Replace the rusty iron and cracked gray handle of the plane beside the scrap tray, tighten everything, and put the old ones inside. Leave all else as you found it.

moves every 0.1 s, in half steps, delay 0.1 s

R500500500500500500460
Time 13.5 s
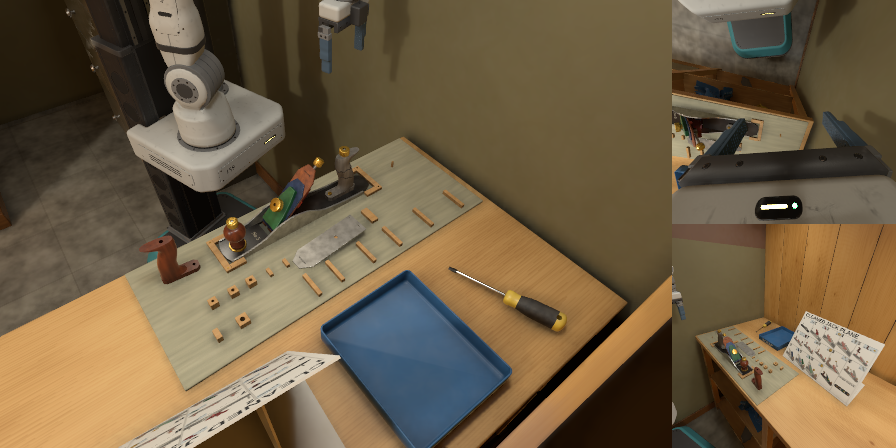C549 R503621472500600500558500582110e415543490

R499504490500520500460
R500508474500550500460
R500514456500578500460
R501520442500598500460
R500522436500610500460
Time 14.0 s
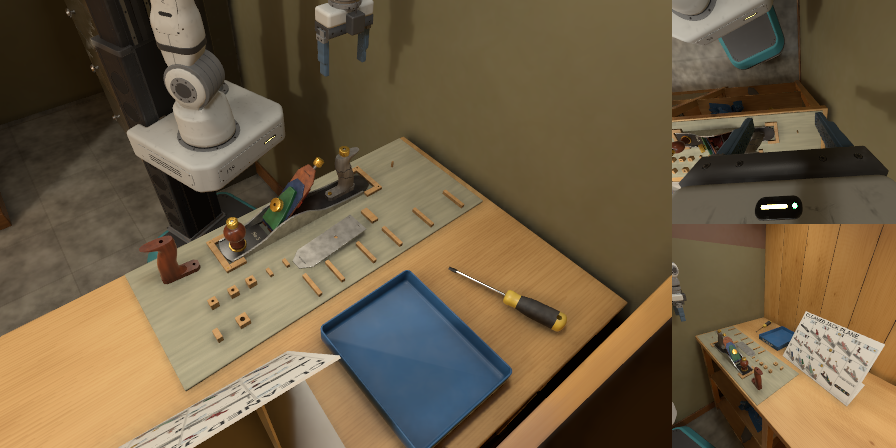C549 R503623466500600500585500553083e416543490

R502524432500614500460
R499522430498614500461
R499524430498614500500
R499522430498614500500
R499524430500612500500
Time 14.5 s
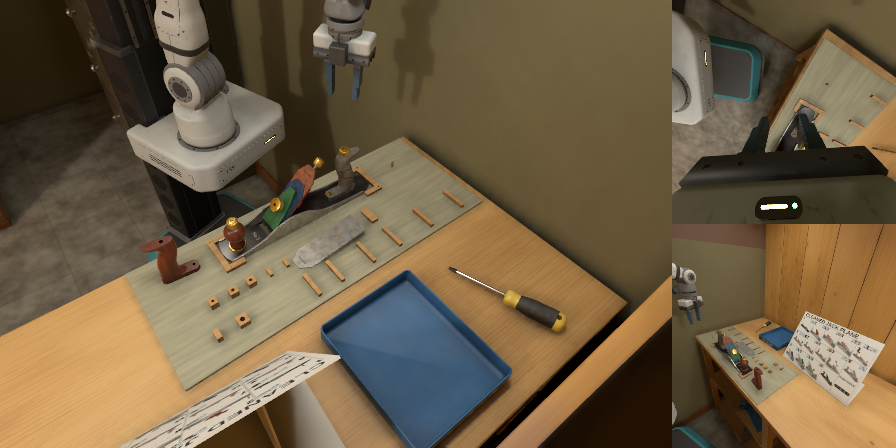C549 R503629448499600500590501457038e423544486

R501524430498612500500
R499524430498614500500
R500522432498614500500
R500522434498614498500
R501520442498602498500
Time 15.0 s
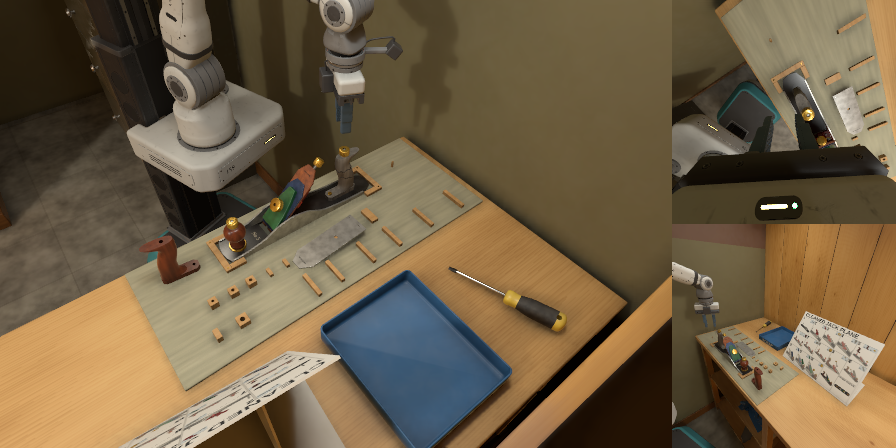C549 R503635430499600500512501401031e431545479

R500516452500588500500
R501510468500560500500
hold
R500500498498506500500
hold
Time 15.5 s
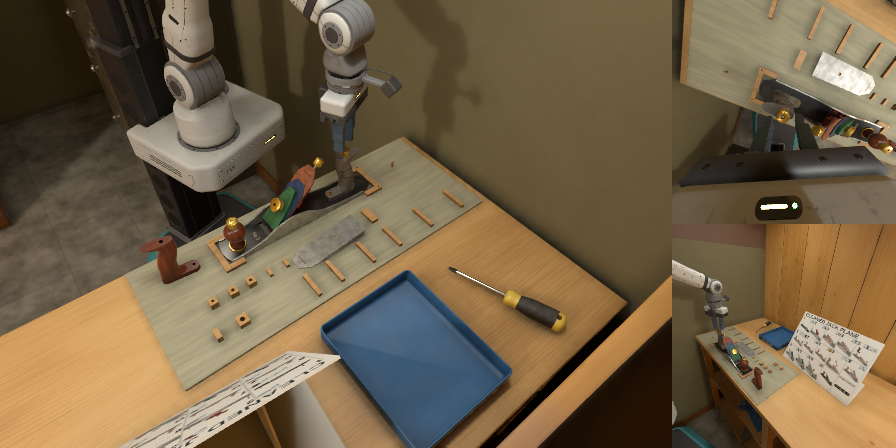C549 R504638422500600500459500409031e435547474

hold
R500502500
R502512502
R504524502
R504526502
R500520500
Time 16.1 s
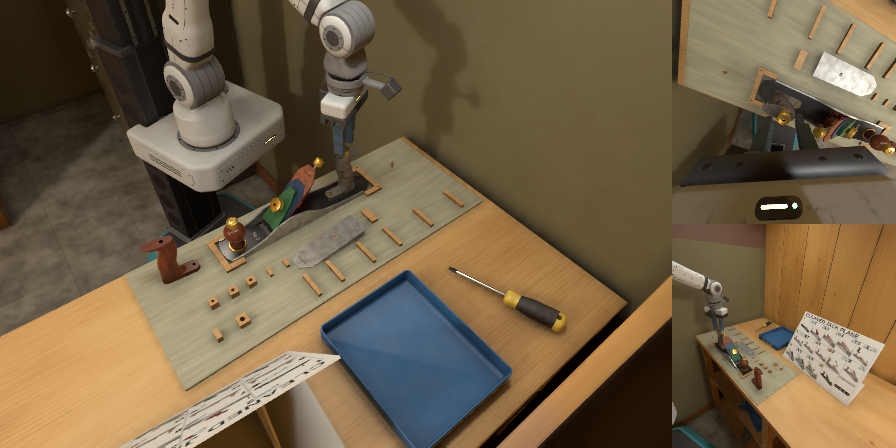C549 R504640422499600500459500409031e436547474

R500510500
R500504500
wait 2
R500498500500500500493
hold
R500500500
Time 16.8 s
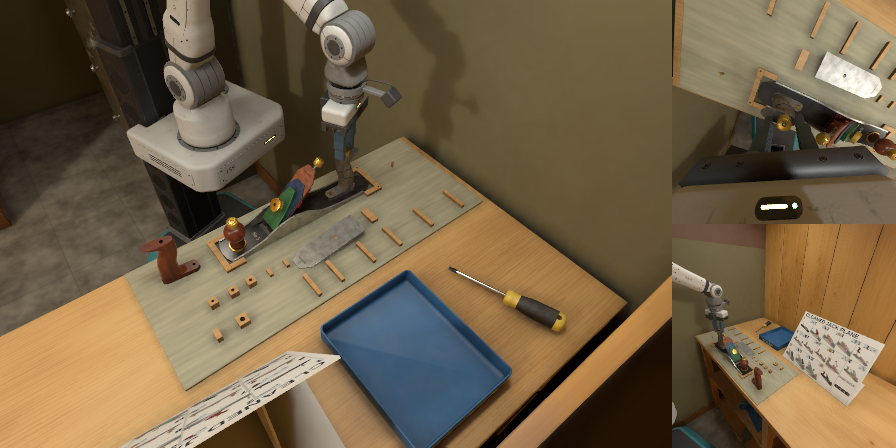C549 R504643422499600500459500409031e437547473

hold
R500500500500500500493
hold
R500500500500500500493
hold
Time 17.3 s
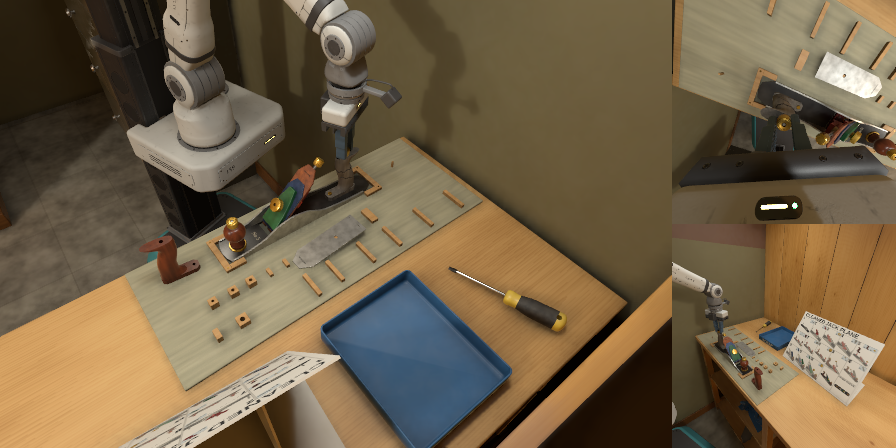C549 R504643422499600500459500409020e437547473

R500500500500492500493
R500500500500450500504
R500500500500404500500
R500500500500378500500
R500498500500372500500
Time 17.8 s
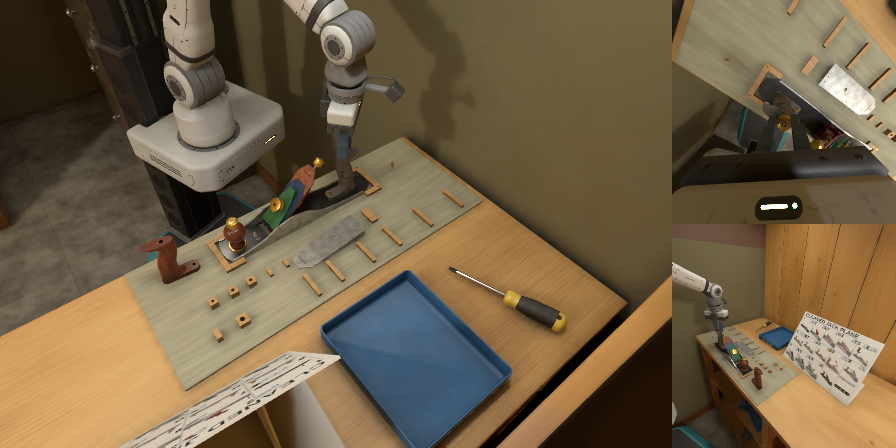C549 R504643422499600500490500400019e437547473

R500500500500372500500
R500500500500374500500
R500500500500374500500
R500500500500372500500
R500498500500372500500
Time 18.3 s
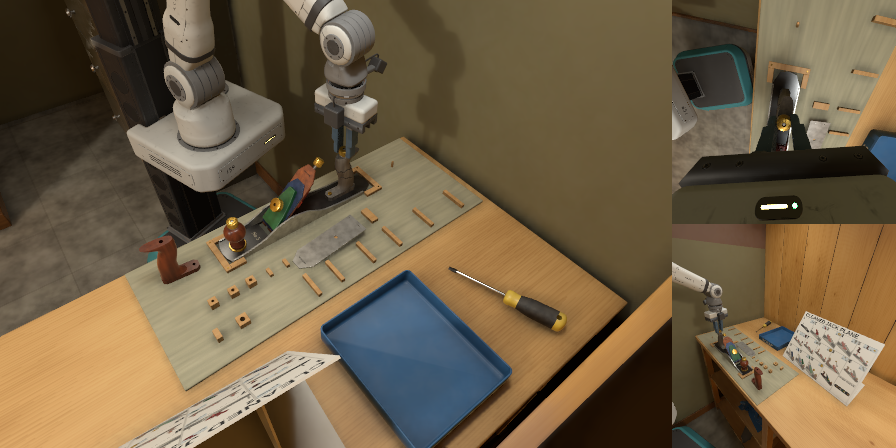C549 R504643422500600500585500448019e437547473

R500498500500374500500
R500498500500374500500
R500498500500372500500
R500498500500372500500
R500500500500374500500
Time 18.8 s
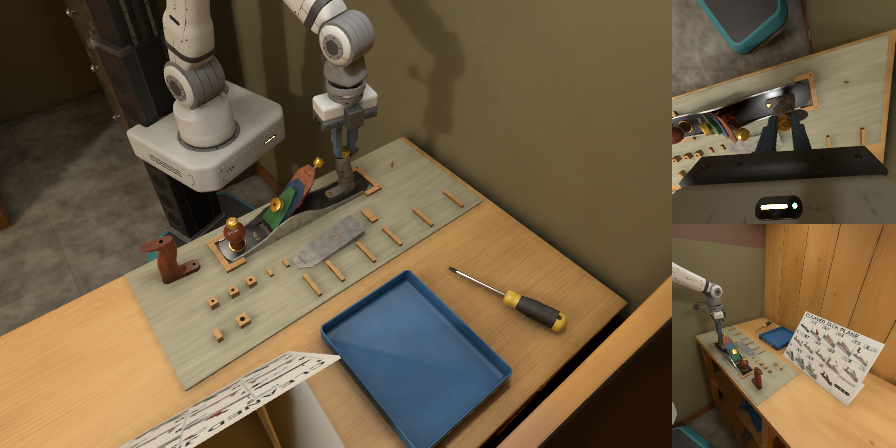C549 R504643422500600500584500554019e437547473

R502500500500374500500
R502498500498374500500
R502498500498372500500
R502498500500372500500
R502498500500372500500
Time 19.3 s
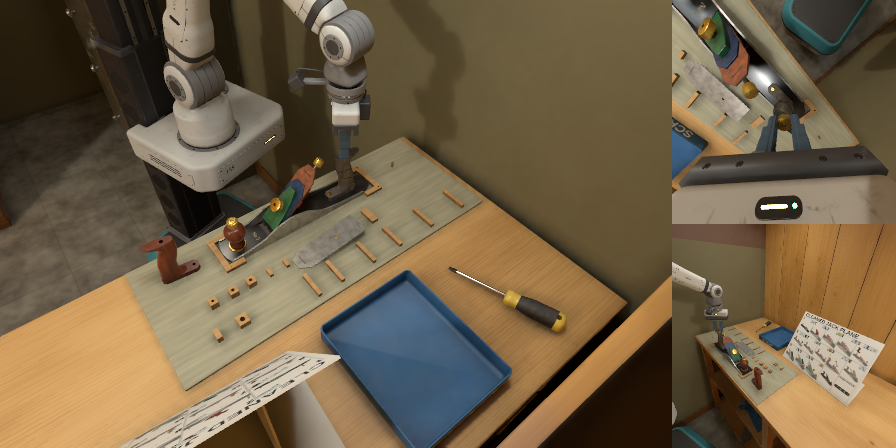C549 R504643422500600500488500599019e437547473

R502500500500374500500
R502500500500374500500
R500500502500374500500
R500500502500372500500
R500498502500372500500
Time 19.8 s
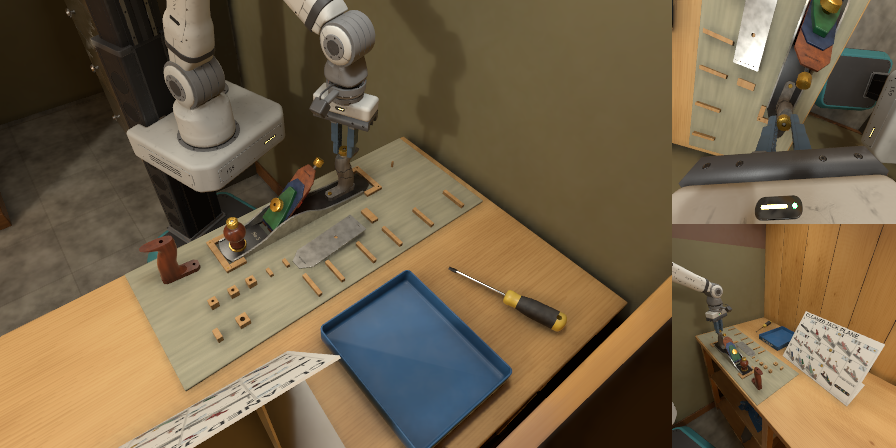C549 R504643422500600500406499533019e437547473

R500498502500372500500
R500498502500382500500
R500500502500422500500
hold
hold
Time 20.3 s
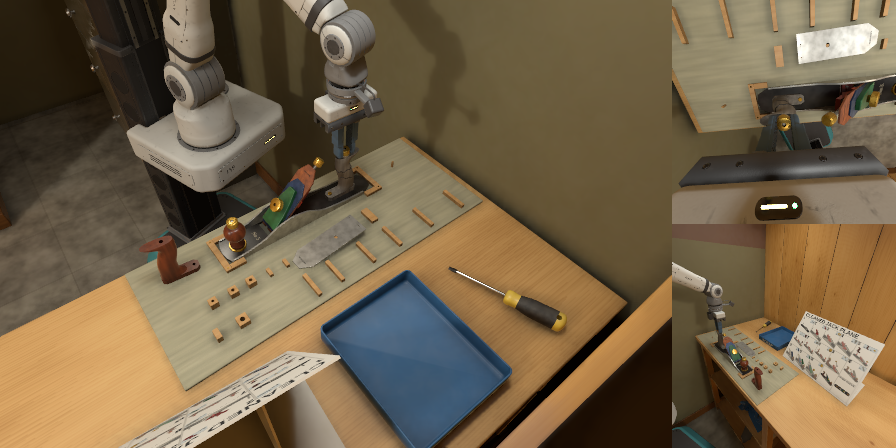C549 R504643422500600500421500439019e437547473

R500500500500500500500
hold
hold
R500500500500500500510
R500500500500500500508
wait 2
R500498500500510500500
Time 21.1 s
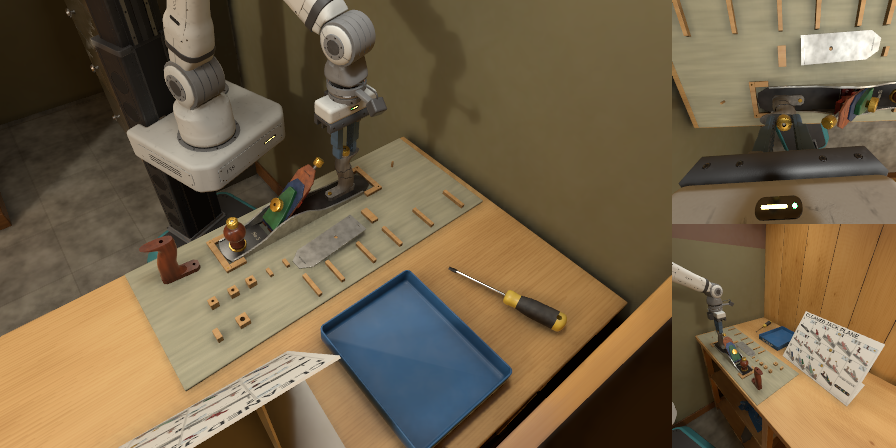C549 R504643422500600500423500436027e437547473

R500498502500550500500
R500500500500596500500
R500500500500620500500
R500500500500626500500
R500500500500628500500
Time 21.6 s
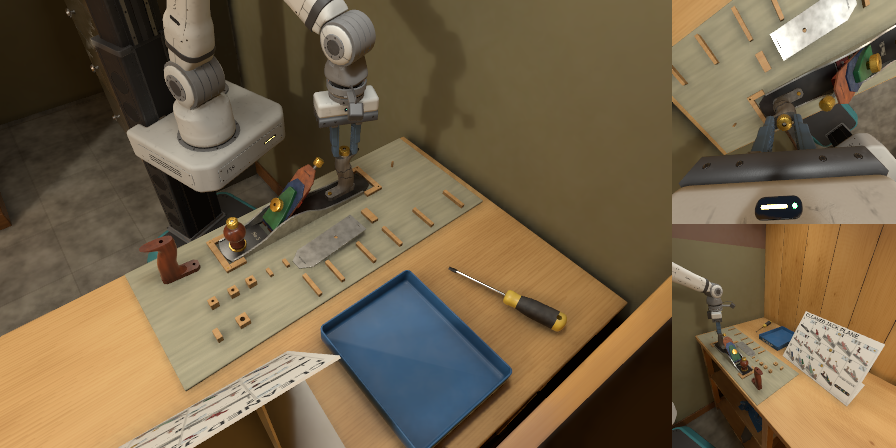C549 R504643422500600500401500486027e437547473

R498500500500628500500
R500500500500628500500
R500498500500626500500
R500500500500626500500
R500500500500628500500
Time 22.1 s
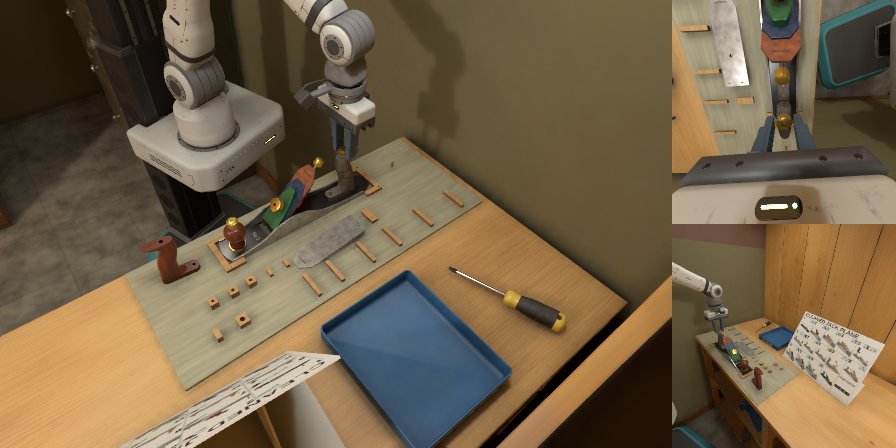C549 R504643422500600500445500583027e437547473

R500500500500628500500
R500498500500626500500
R500500500500626500500
R500500500500628500500
R500500500500628500500
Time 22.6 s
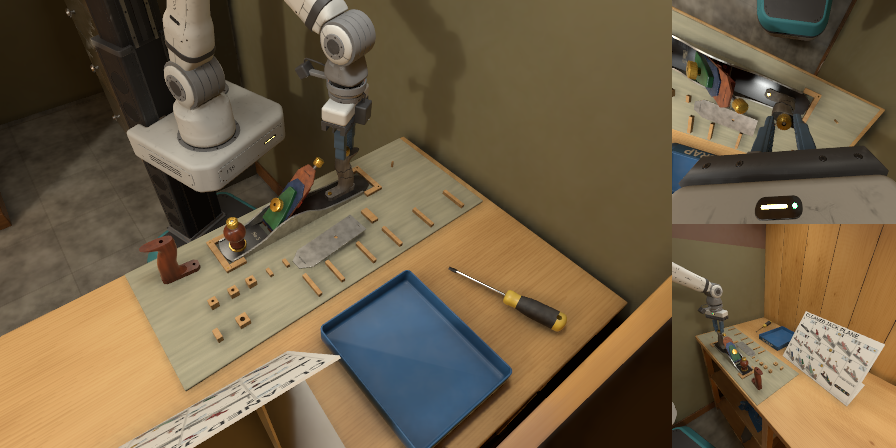C549 R504643422500600500551500586027e437547473

R500500500500626500500
R500500500500626500500
R500500500500628498500
R498498500500628498500
R498498502500626500500
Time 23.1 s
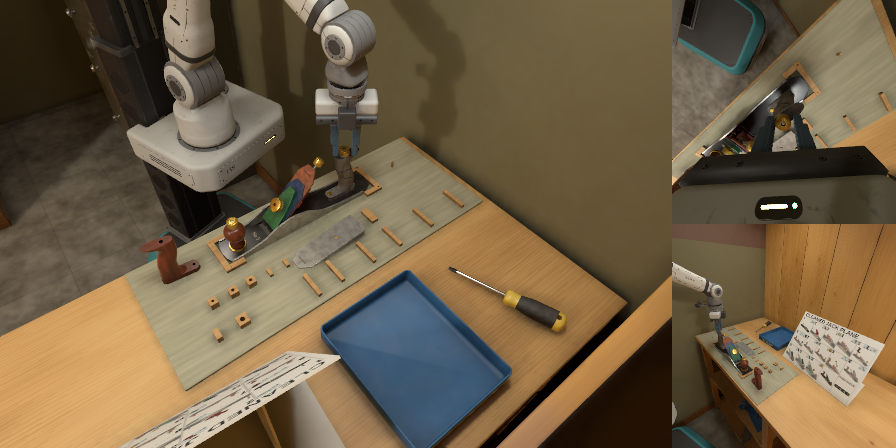C549 R504643422499600500600501491027e437547473

R500500500500626500500
R502500500500628500500
R500500500500628500500
R500500500500618500500
R500500500500576500500
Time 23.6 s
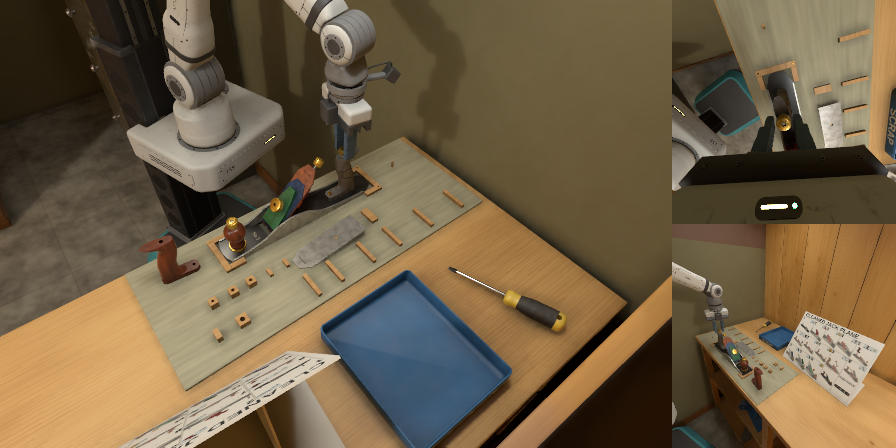C549 R504643422499600500535500406027e437547473

R500498500500532500500
hold
hold
R498500500500500500488
hold
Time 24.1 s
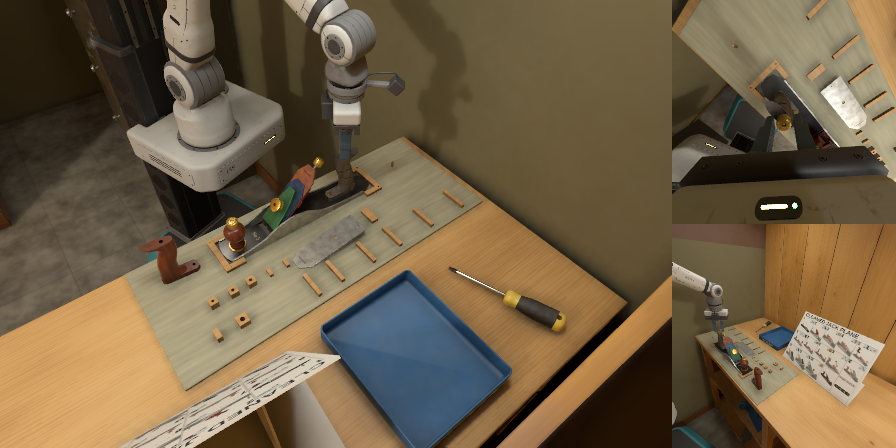C549 R504643422499600500502500400027e437547473

R500500500
hold
R500500500500490500500
R500500500500450500500
R500500500500404498500
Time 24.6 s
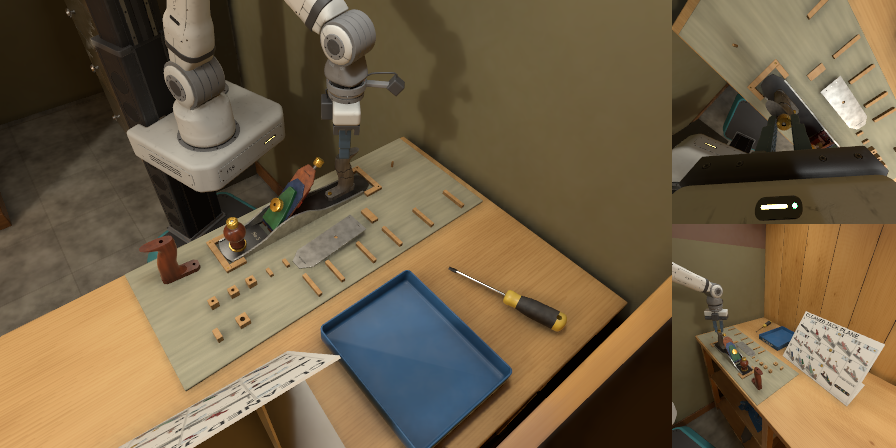C549 R504643422499600500503500400019e437547473

R500500500500378498500
R500500500500374500500
R500500500500374500500
R500500500500372500500
R500500500500372500500
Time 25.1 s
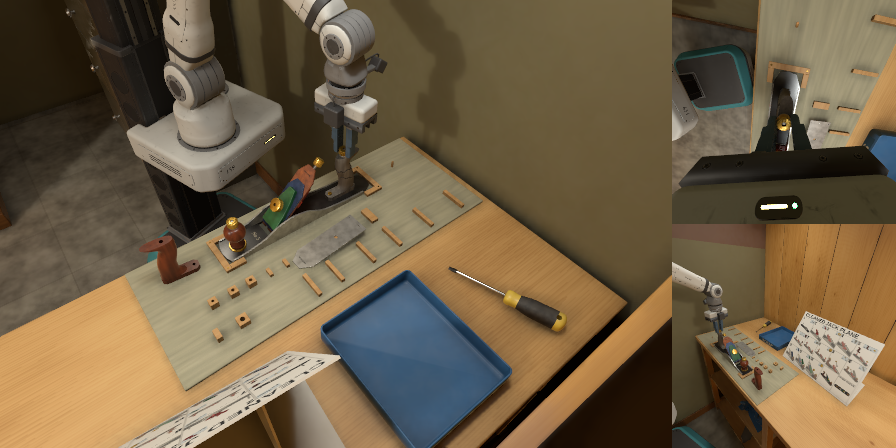C549 R504643422500600500585500447019e437547473

R500500500500372500500
R500500500500374500500
R500500500498374500500
R500500500498372500500
R500500500500372500500
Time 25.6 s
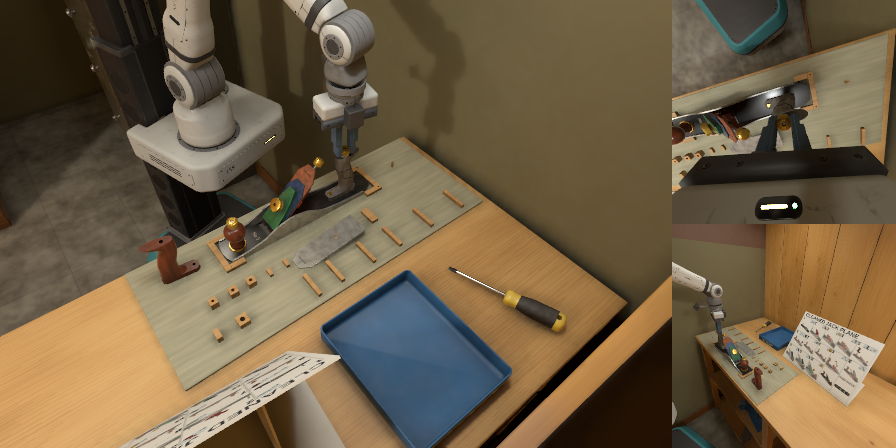C549 R504643422500600500584500554019e437547473

R500500500500372500500
R500500500500374500500
R500500500500374500500
R500500500500372500500
R500500500500372500500
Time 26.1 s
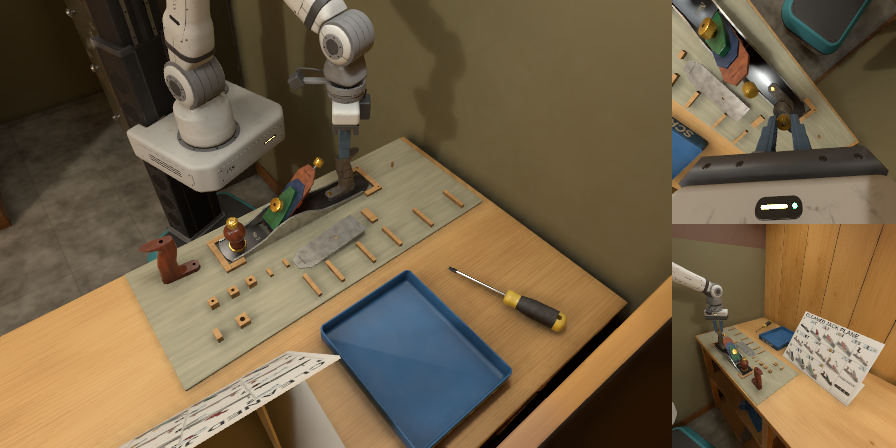C549 R504643422500600500488500599019e437547473

R500500500498372500500
R500500500498374500500
R500500500500374500500
R500500500500372500500
R500500500500372500500
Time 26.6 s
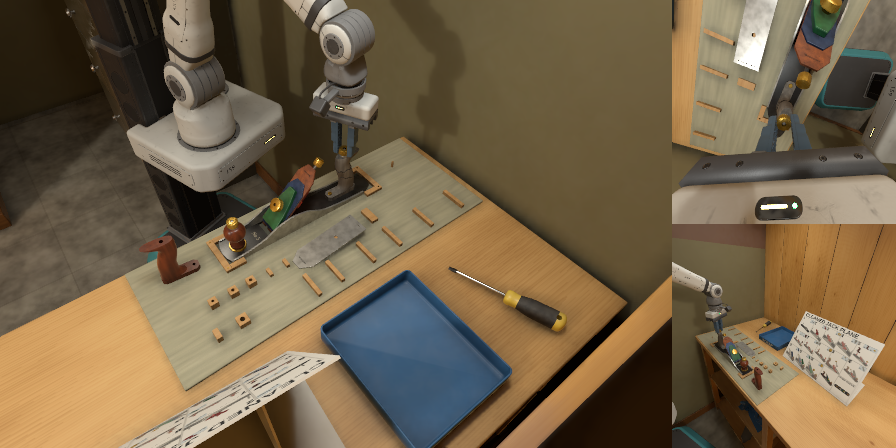C549 R504643422500600500406500533019e437547473

R500500500500372500500
R500500500500382500500
R500500500500422500500
hold
hold
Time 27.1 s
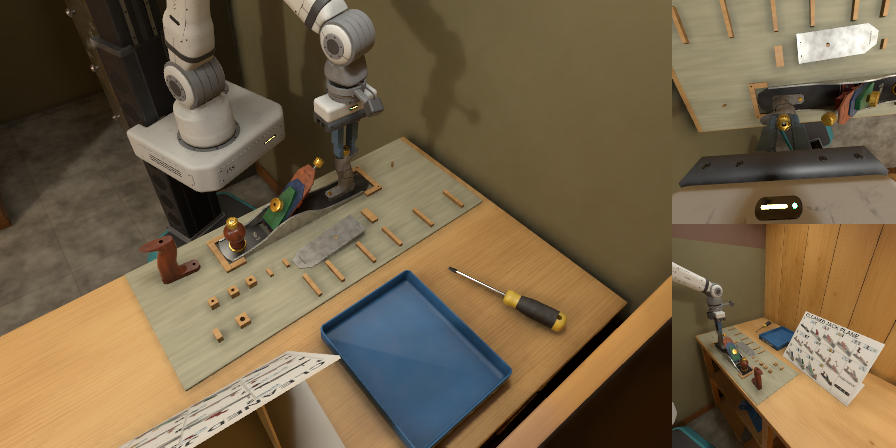C549 R504643422500600500421500438019e437547473

hold
R500500500500500500510
R500500500500500500507
hold
hold
hold
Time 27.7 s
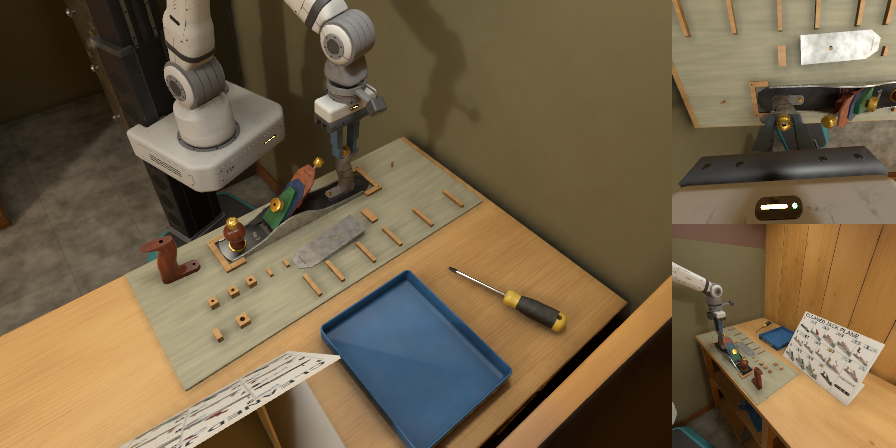C549 R504643422500600500423500437026e437547473

hold
R500500500500526500500
R500500500500574500500
R500500500500612500500
R500498500500626500500
R498498500500628500500
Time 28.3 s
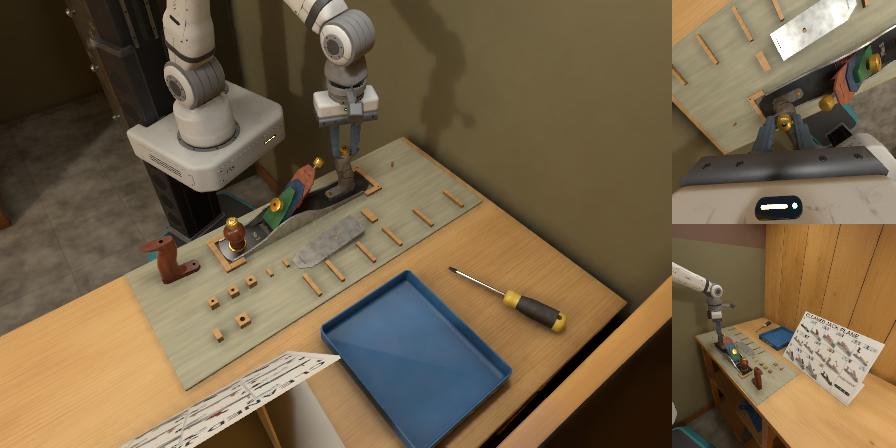C549 R504643422500600500401500486026e437547473

R500500500500626500500
R500500500500626500500
R500500500500628500500
R500500500500628500500
R500500500500626500500
